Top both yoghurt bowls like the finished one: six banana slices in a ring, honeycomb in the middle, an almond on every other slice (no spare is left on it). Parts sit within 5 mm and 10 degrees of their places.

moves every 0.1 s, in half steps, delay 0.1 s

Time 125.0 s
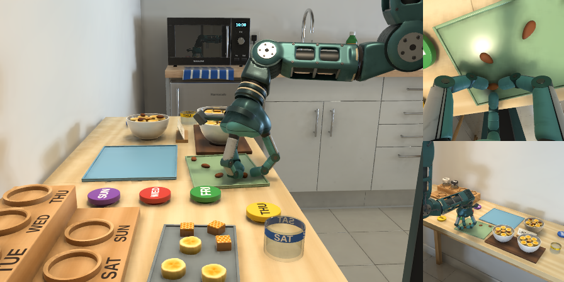C515 R518566443500600500562500579020t500481635i516509636m484509636e594501447

Rt500503501i497498501m503498501
Rt500503500i496498500m504498500
R500490500t500504500i495497500m504498500
R499474502500502500500t500504500i498499500m500500501
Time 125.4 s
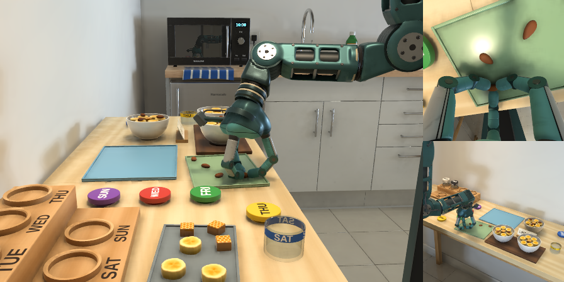C515 R518567443500600500562500579011t500486636i512507637m487507636e594501447

R496452515501518498500t500500499i498499498m502499498
R490436537501536498500t500502498i496498496m505497496
R481428565502550501500t500501497
R473430588504558501500t500504498m506497497
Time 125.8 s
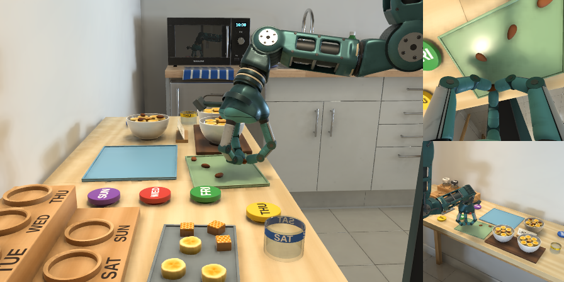C515 R517558446500600500571500570009t500486636i510506636m488507636e594501446

R469440603504560499500
R466452611504562499500
R463466616504562501500t500503498i496498498
R463474616504562501500
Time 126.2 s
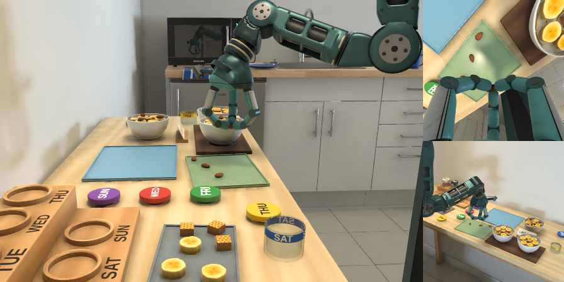C515 R511545467500600502594499535008t500487636i510506636m488507636e587502447

R465486615504560501500
R467494607504556501500
R473506586504544501500
R479512565504534501500
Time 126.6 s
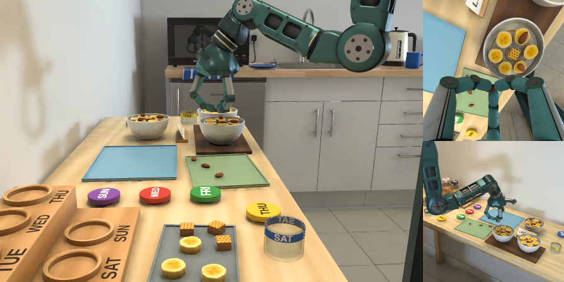C515 R504542490501600503600500492008t500487636i509505636m488507637e575502453

R491512535504518501500
R497504512
hold
hold
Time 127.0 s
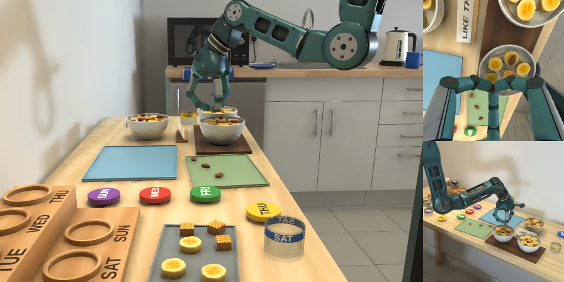C515 R501543499501600504597500477008t500487636i509505636m488507637e571501456

R502518501503504497500
R501532502504506493500
R502534501
R500526500
